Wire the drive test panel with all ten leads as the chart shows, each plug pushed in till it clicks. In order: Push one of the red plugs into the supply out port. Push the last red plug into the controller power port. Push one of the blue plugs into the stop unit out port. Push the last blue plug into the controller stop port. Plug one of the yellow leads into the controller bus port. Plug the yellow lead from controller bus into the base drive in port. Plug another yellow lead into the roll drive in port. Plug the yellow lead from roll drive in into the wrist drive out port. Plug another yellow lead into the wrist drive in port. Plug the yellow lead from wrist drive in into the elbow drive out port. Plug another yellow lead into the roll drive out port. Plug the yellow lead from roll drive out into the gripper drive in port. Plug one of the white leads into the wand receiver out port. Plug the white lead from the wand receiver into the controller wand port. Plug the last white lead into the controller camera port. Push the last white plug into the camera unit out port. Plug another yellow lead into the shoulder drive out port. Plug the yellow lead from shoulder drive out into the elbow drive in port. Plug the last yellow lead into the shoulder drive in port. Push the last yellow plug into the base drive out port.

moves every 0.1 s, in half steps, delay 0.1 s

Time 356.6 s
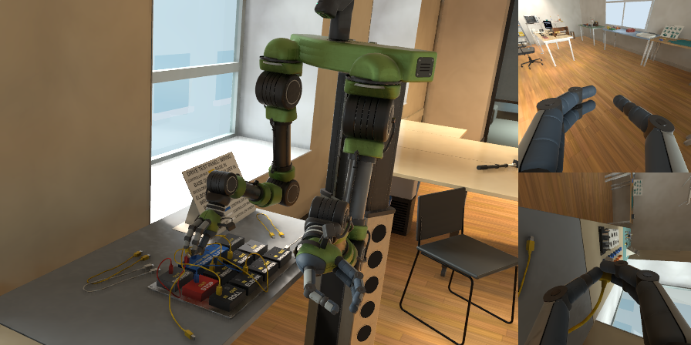C517 R464673605465539415487408464002t500489645i512502642m488514647e532660711 L546627463533535412406508468024t500521645i512480647m488480646e569659582

R545532529522474528500
R533522522517482522500
R520514514
hold
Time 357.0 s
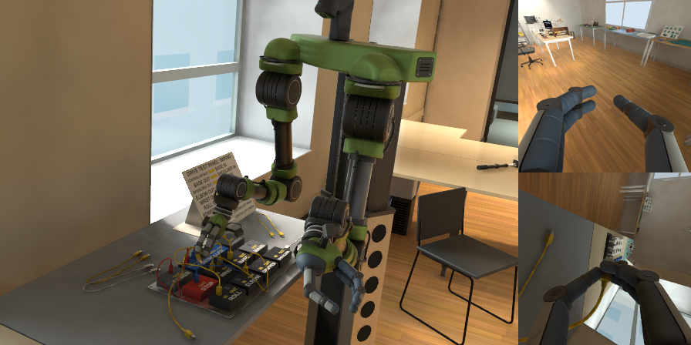C517 R471678609469543415506412453002t500489645i512502642m488514647e535658718 L546627463533535412406508468024t500521645i512480647m488480646e569659582

hold
hold
hold
R515508514508490509500
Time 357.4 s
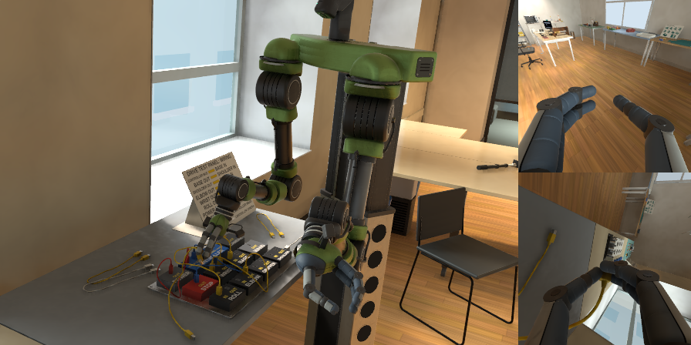C517 R471678609470544415507412452002t500489645i512502642m488514647e535658719 L546627463533535412406508468024t500521645i512480647m488480646e569659582

R528516523514482519500
R536524532521474527500
R540526536522472531500
R540526539525470531500
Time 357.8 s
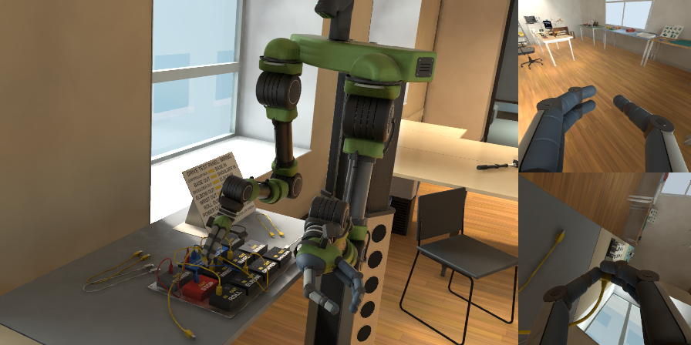C517 R475681612473547416520418447002t500489645i512502642m488514647e536657722 L546627463533535412406508468024t500521645i512480647m488480646e569659582

R539524540525470531500
R536524540525468531500
R533522543526468533500
R533520543525468534500
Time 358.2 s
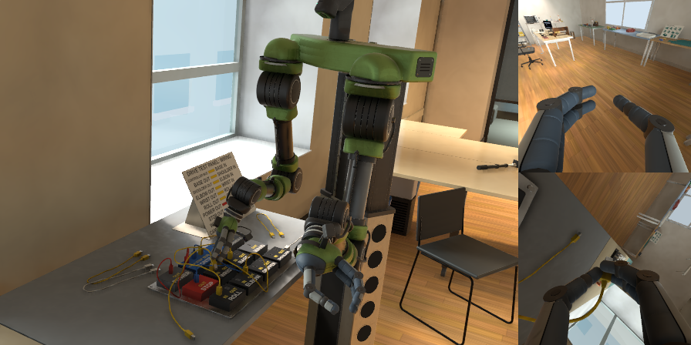C517 R481685618478555419542430442002t500489645i512502642m488514647e537654730 L546627463533535412406508468024t500521645i512480647m488480646e569659582

R531518547525468534500
R529516547525466534500
R526514547526466533500
R523512547526466533500
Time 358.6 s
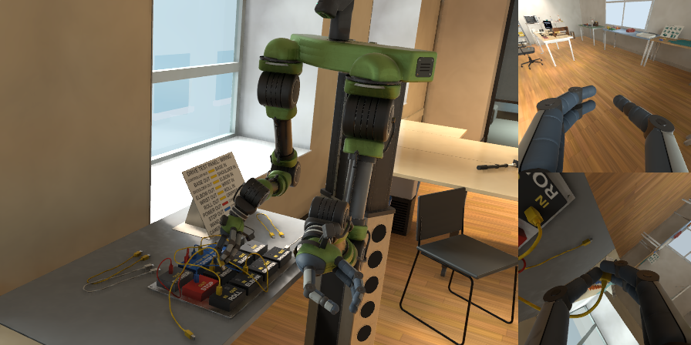C517 R486688625482562424564448443002t500489645i512502642m488514647e536651738 L546627463533535412406508468024t500521645i512480647m488480646e569659582

R521510548526466533500
R519508548526466533500
R517508549528466534500
R516504548526464535500
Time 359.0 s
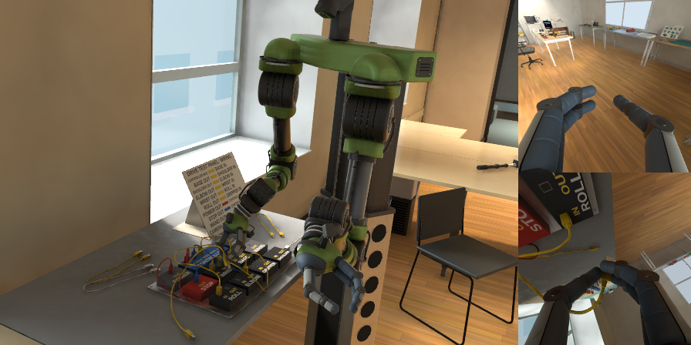C517 R489690632484570430581469451002t500489645i512502642m488514647e534647745 L546627463533535412406508468024t500521645i512480647m488480646e569659582

R513502547528464537500
R509500549528464537500
R507498547528464537500
R503498546526464535500
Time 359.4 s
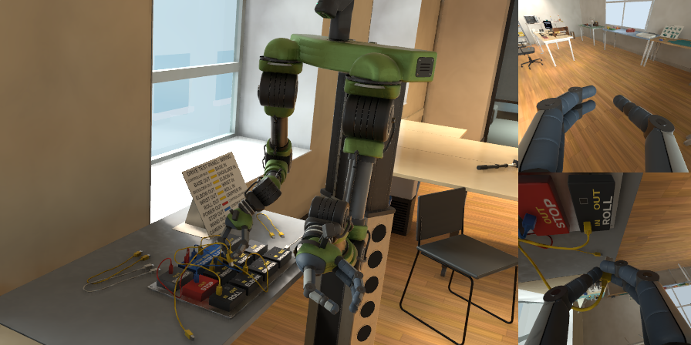C517 R491691640482576438593493465002t500489645i512502642m488514647e529643753 L546627463533535412406508468024t500521645i512480647m488480646e569659582

R502500544525466534500
R501512537522470531500
R500530530518476527500
R499556520514482519500
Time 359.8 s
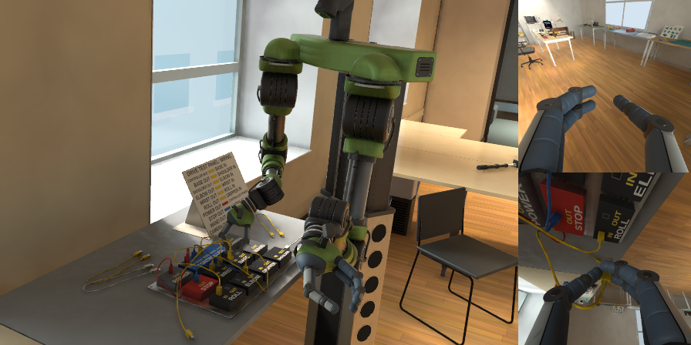C517 R491692646479581445598514483002t500489645i512502642m488514647e525638759 L546627463533535412406508468024t500521645i512480647m488480646e569659582

R498578513509488513500
R501590507
R503590506
R504574504
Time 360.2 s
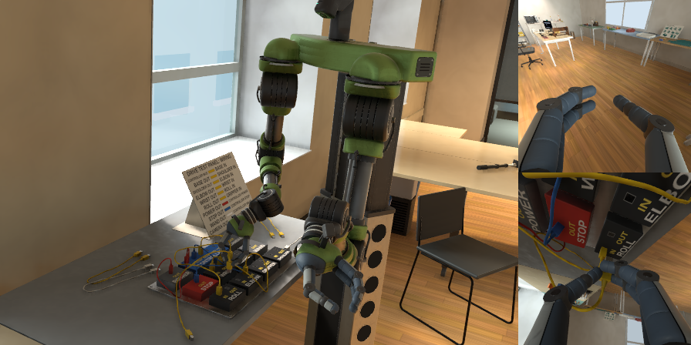C517 R490704648476582448597522490002t500489645i512502642m488514647e522638759 L546627463533535412406508468024t500521645i512480647m488480646e569659582

R503554503
R503532503
hold
hold
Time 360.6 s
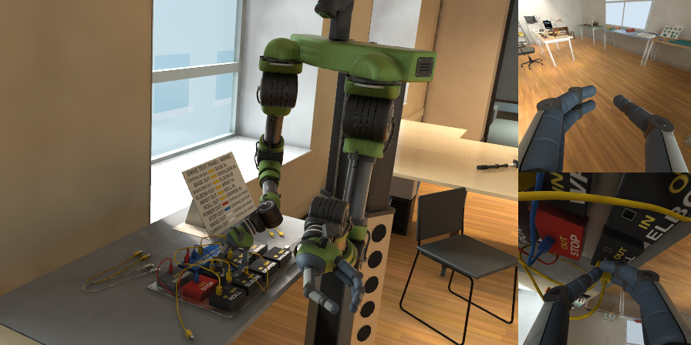C517 R491712649476582448597522491002t500489645i512502642m488514647e521640757 L546627463533535412406508468024t500521645i512480647m488480646e569659582

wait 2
R500504506
R500508508501500501500
R499514511503500503500
R499514511501498504500
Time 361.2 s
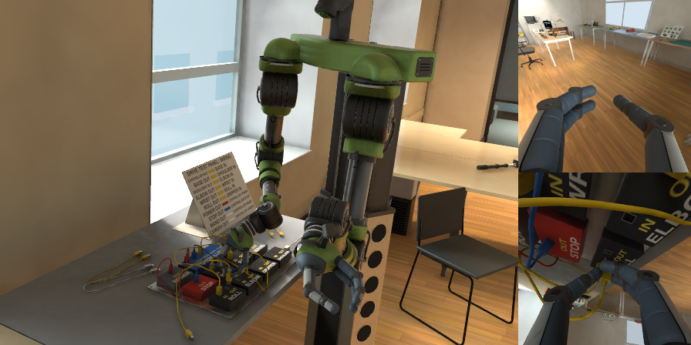C517 R490713649476582448597522490002t500489645i512502642m488514647e521640757 L546627463533535412406508468024t500521645i512480647m488480646e569659582

R498514507
R497512500
R497510494
R500508492
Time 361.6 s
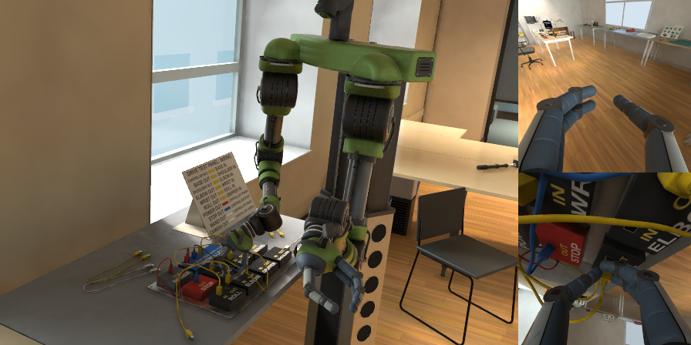C517 R490715650475582448597524491002t500489645i512502642m488514647e521640757 L546627463533535412406508468024t500521645i512480647m488480646e569659582

R500506492
R500504492
R499504496
R500506500t500512495i500498500m500483493
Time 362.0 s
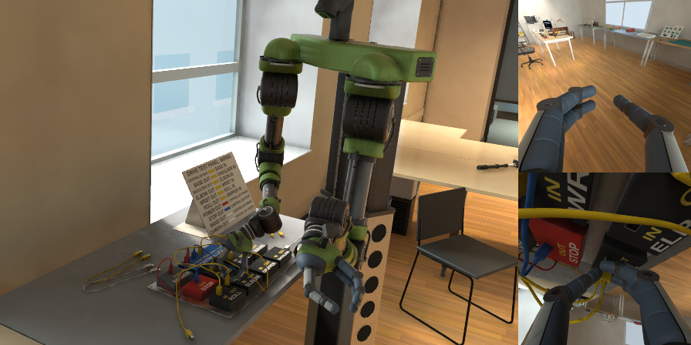C517 R490716649475582448597524491002t500489645i512502642m488514647e522641755 L546627463533535412406508468024t500521645i512480647m488480646e569659582

Rt500515493i500496498m500481491
R503508503t500517491i500494497m500479490
Rt500519490i500493496m500476488
Rt500521489i500493496m500474487
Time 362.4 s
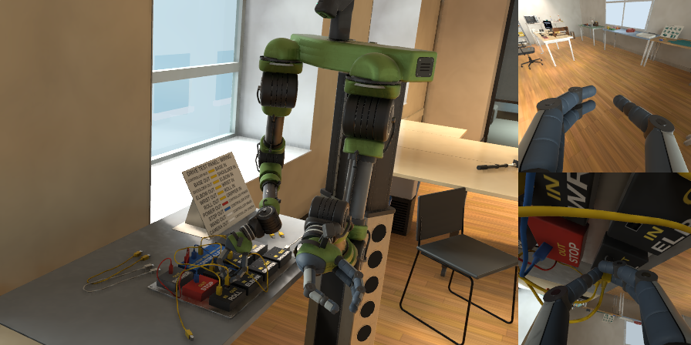C517 R490717649475582448597524491000t500489644i512500641m488514646e522641755 L546627463533535412406508468024t500521645i512480647m488480646e569659582

Rt500522489i500493497m500473487
hold
hold
R501506501
R500504503
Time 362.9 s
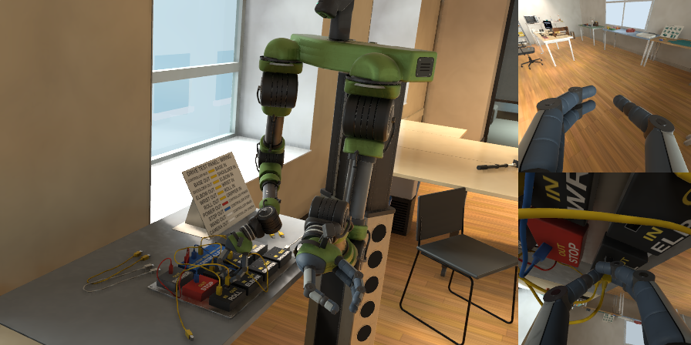C517 R490717649475582448597524491000t500490644i512497640m488514646e522641755 L546627463533535412406508468024t500521645i512480647m488480646e569659582

hold
R499506501
R499506501
R499508501
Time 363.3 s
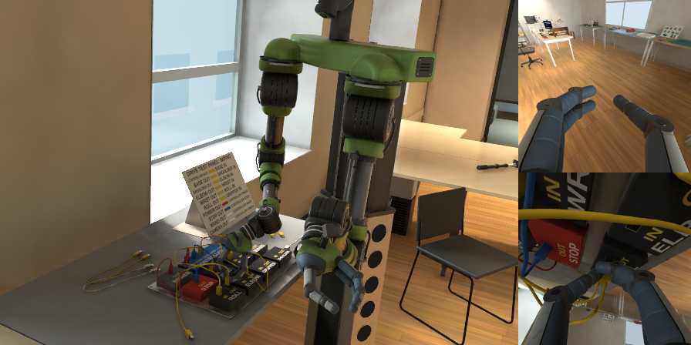C517 R490717649475582448597524491000t500490644i512497640m488514646e522641755 L546627463533535412406508468024t500521645i512480647m488480646e569659582

hold
hold
hold
R501500501
R501494501
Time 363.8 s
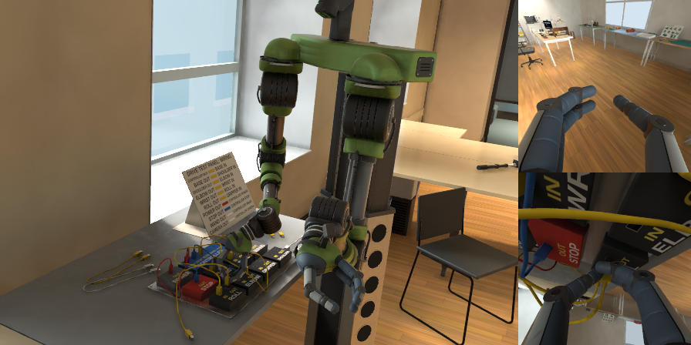C517 R489717649475582448597524491000t500490644i512497640m488514646e523641755 L546627463533535412406508468024t500521645i512480647m488480646e569659582

R501486501
R500482500
R500480500t500515493i500499499m500475488
R501484501500498500500t500509496i500503501m500479490
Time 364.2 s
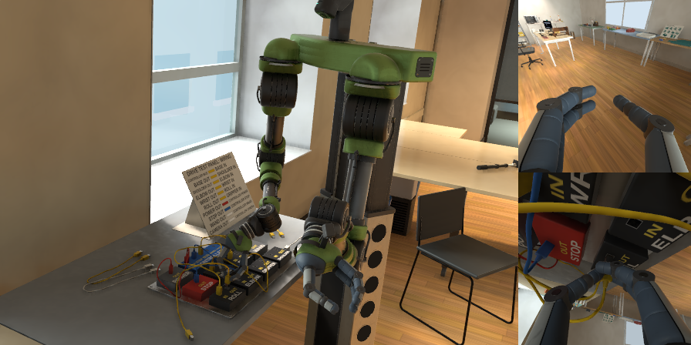C517 R489715649475582448597524491000t500491644i512497641m488515647e523641756 L546627463533535412406508468024t500521645i512480647m488480646e569659582

Rt500505498i500505502m500482492
Rt500506498
hold
hold
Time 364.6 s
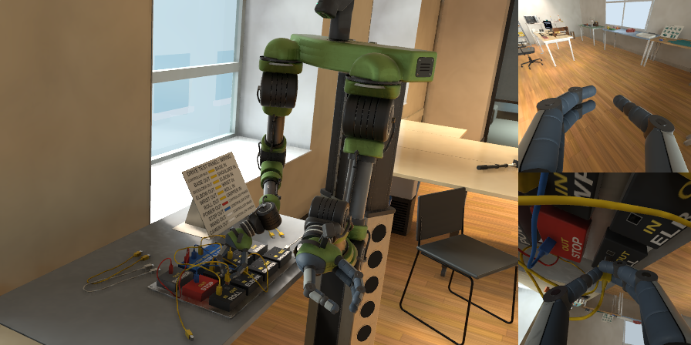C517 R489713649476582448597524492001t500489645i512501642m488514647e524640757 L546627463533535412406508468024t500521645i512480647m488480646e569659582

R503502503499502499500
R504506507496504498500
R504508510495504497500
R504510510493504495500
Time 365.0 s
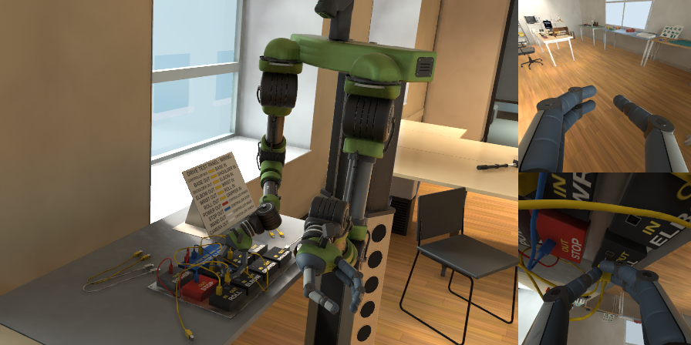C517 R490714649476582448597523491002t500488645i512502643m488514647e523640757 L546627463533535412406508468024t500521645i512480647m488480646e569659582

R504508504t500509496m500484493
R501508499
R500508494
R499508490
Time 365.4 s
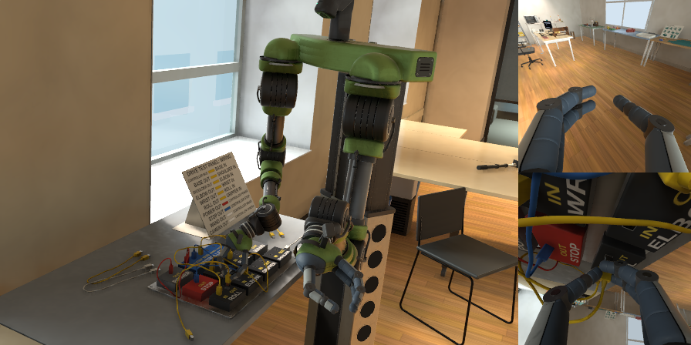C517 R490715650477581446597521489002t500489645i512502643m488514647e523639757 L546627463533535412406508468024t500521645i512480647m488480646e569659582

R499506490
R500506492
R500504497
R500504500
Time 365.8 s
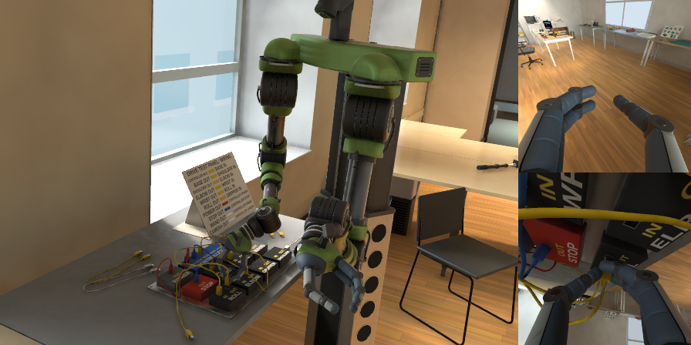C517 R490717648477581446597521489002t500489645i512502643m488514647e524641756 L546627463533535412406508468024t500521645i512480647m488480646e569659582

hold
R501504501
hold
hold
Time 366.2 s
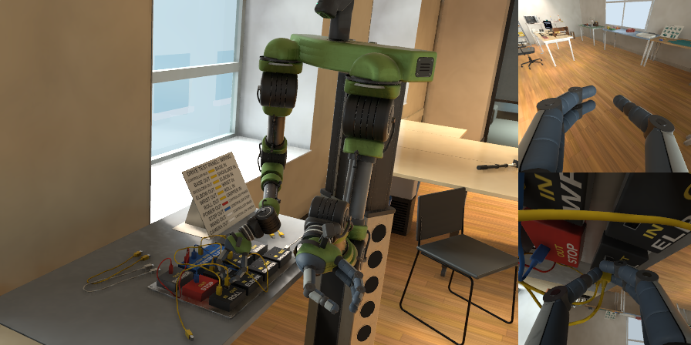C517 R490717648477581446597521489002t500489644i512502643m488514647e524641755 L546627463533535412406508468024t500521645i512480647m488480646e569659582

hold
R501502501
R501510501500498500500t500510497i500499500m500483493
R500518500500496500500t500513495i500497499m500481491
R499526501500494500500t500515493i500495498m500479490
